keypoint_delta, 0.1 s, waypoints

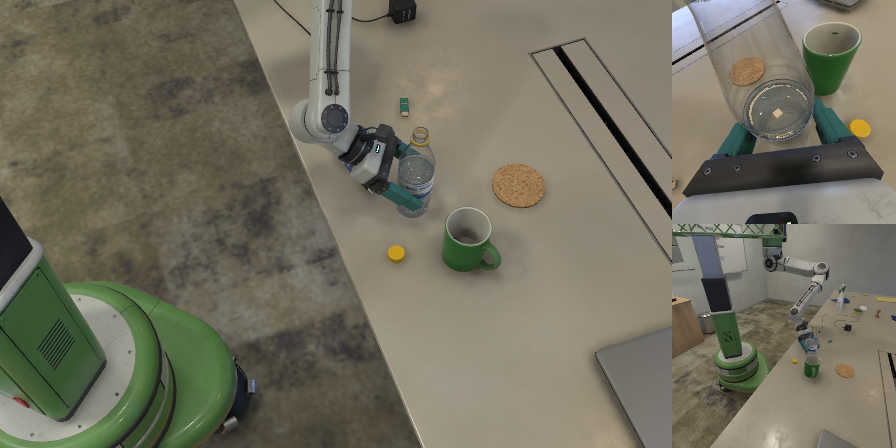R 136 1163 823, 81 54 -21, -25 0 -97, 75. Camera 1233, -1 84 54, 100 1 0

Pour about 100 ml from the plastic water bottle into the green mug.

R500499500488501456510501544
